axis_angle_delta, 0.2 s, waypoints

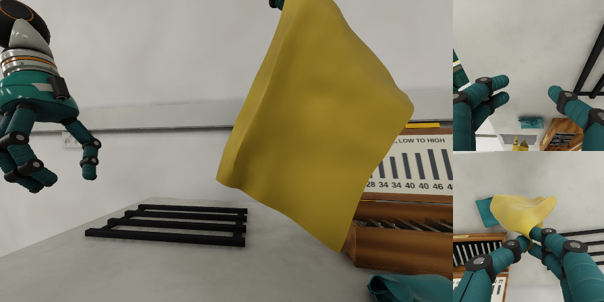R 415 -15 383, 0 0 -100, 0 100 0, 0, tips 0 -7 146, 12 6 148, -12 6 148. L 406 295 172, 1 -38 -92, 100 1 1, 47, tips 0 33 145, 12 -32 146, -12 -32 146. Base. Head 12 0. Camera 192 19 203, 98 21 0, 21 -98 0

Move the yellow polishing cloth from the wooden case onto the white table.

right position: 0.0 0.0 0.0; thumb: 0.0 1.1 -0.6; index: 0.0 -1.2 -0.5; middle: 0.0 -1.0 -0.5
left position: 0.1 -2.7 0.4; rotation: -1.00 -0.06 0.00 6.6; gripper: 4.9; thumb: 0.0 0.1 0.0; index: 0.0 -0.1 0.0; middle: 0.0 -0.1 0.0
base: 0.0 0.0 0.0
head: 0.1 0.1
